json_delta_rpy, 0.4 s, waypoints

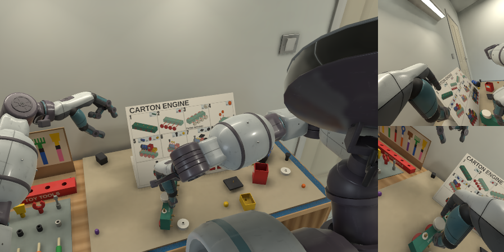R 590 159 96, 0 0 -100, 99 11 0, 35, tips 21 20 153, 22 96 155, 8 54 92. L 773 304 286, 2 -61 -80, -55 66 -51, 34, tips 22 -20 153, 21 -96 154, 9 -54 93. Base. Camera -66 326 822, 78 -28 -56, -33 -94 2

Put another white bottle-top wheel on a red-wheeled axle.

{"right": {"position": {"x": -4.8, "y": -3.7, "z": 51.7}, "rotation": {"roll": -0.4, "pitch": 0.2, "yaw": -8.4}, "thumb": {"thumb_x": 0.2, "thumb_y": 0.3, "thumb_z": 0.0}, "index": {"index_x": 0.0, "index_y": -0.6, "index_z": 0.0}, "middle": {"middle_x": -0.1, "middle_y": 0.1, "middle_z": -0.5}}, "left": {"position": {"x": -0.1, "y": 0.0, "z": 0.0}, "thumb": {"thumb_x": 0.2, "thumb_y": -0.5, "thumb_z": 0.0}, "index": {"index_x": 0.3, "index_y": -0.4, "index_z": -0.1}, "middle": {"middle_x": 0.0, "middle_y": 0.0, "middle_z": 0.1}}}
